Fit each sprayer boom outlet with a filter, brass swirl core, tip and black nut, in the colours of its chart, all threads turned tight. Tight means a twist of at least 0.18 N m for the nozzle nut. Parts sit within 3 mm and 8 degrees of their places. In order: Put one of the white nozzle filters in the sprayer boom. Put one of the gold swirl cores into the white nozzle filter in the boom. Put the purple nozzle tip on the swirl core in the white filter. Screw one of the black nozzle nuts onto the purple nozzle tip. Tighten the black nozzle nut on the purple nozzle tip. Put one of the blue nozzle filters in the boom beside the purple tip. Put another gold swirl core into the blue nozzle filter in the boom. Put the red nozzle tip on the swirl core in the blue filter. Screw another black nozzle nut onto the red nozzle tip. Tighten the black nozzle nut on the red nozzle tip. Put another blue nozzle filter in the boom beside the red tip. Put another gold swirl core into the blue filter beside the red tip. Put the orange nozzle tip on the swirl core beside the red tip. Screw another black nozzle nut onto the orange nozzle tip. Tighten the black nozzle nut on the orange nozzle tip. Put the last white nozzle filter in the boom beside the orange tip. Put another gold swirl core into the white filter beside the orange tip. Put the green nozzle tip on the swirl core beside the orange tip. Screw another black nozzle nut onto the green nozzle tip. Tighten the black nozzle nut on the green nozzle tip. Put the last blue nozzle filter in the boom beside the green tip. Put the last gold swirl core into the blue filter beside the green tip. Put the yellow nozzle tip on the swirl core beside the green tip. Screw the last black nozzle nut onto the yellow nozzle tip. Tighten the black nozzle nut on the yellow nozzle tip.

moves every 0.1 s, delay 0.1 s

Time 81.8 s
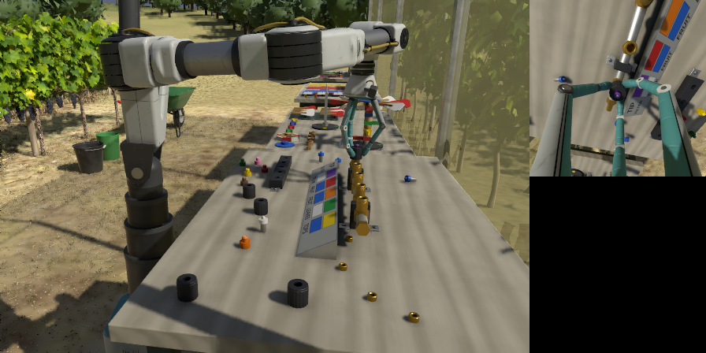C518 R562573522500600500410499543025t500481698i518506699m487515699e512506449

R499499501500498500500
Ri465492486m522471487
hold
hold
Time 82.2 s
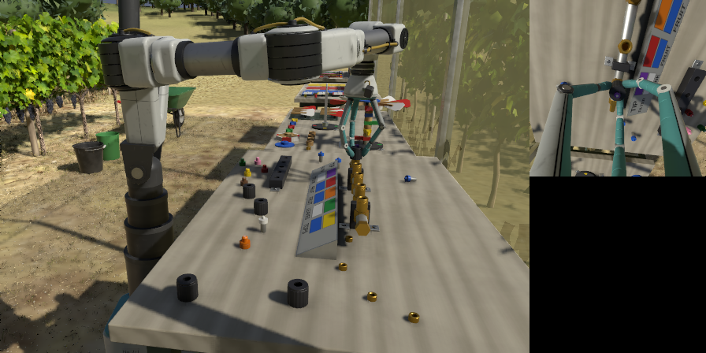C518 R562573522500600500413499549025t500481698i517506699m487514699e512506448

Ri465490486m523471486
hold
R500499502500505499500
R500499502499511499500i465491486m523470486
R500499502499515499500
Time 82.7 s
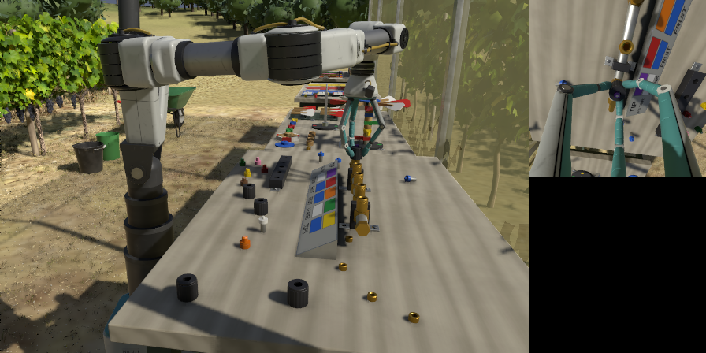C518 R561573522499600500412499547025t500481698i516507699m485513699e512506448

R500499502499517500500
R500499502500519500500i465492485m523469485
R500499502500519500500
R500499502500515499500i464493485m522468485
